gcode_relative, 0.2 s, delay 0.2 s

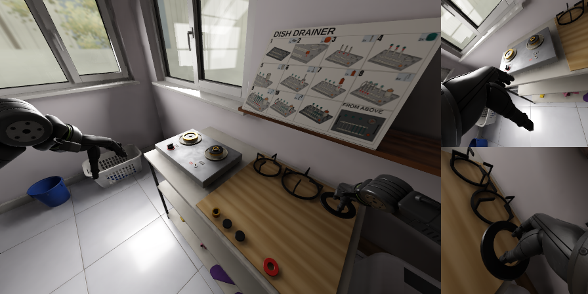R 558 -318 906, 1 -1 -100, 99 -15 1, 31, tips 14 8 107, 14 66 108, 5 36 62, -8 34 56, -18 33 50. L 386 416 1086, 0 0 -100, -100 0 0, 81, tips 13 10 103, 18 -89 104, 3 -90 105, -11 -90 102, -24 -88 86. Base. Camera 139 21 1373, 81 19 -56, 23 -97 0

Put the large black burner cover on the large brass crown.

T1 G91 G1 X0.1 Y0.3 Z-0.1 A0.0 B0.0 C0.0 S80.6
